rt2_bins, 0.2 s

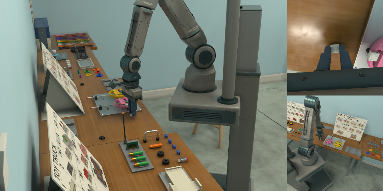R 329 227 26, 0 0 -100, 69 -72 0, 17. Base. Camera -95 1601 674, 24 -90 -37, -97 -25 -3

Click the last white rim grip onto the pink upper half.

0 131 125 147 128 128 116 239 128 128 128
